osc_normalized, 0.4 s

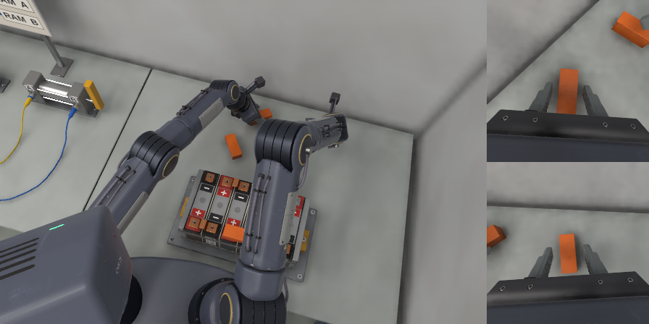R 643 -376 63, 52 -1 -85, -2 -100 0, 52. L 692 -185 30, 27 -49 -83, -88 -48 0, 52. Base. Camera -4 -156 1099, 43 1 -90, 10 -99 4

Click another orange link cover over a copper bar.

[0.000, 0.000, 0.000, 0.000, 0.000, 0.000, 0.05, 0.001, 0.003, -0.052, 0.000, 0.000, 0.000, 0.05, 0.000, 0.000, 0.000]
